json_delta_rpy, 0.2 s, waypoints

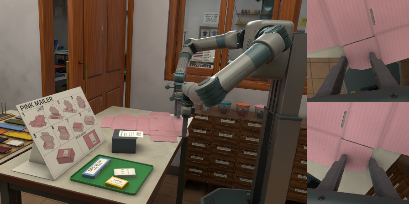R 463 -235 15, -2 9 -100, 22 -97 -9, 51. L 436 95 15, 0 -9 -100, -6 -99 9, 51. Base. Camera 566 1508 535, 4 -97 -24, -100 -5 6

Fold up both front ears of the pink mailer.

{"right": {"position": {"x": -0.9, "y": 4.5, "z": -0.6}, "rotation": {"roll": 1.0, "pitch": -1.0, "yaw": 0.0}}, "left": {"position": {"x": 0.1, "y": -5.4, "z": -0.9}, "rotation": {"roll": -1.1, "pitch": -1.1, "yaw": 0.2}}, "base": {"forward": 0.1, "left": -0.3, "turn_left": 0.0}}
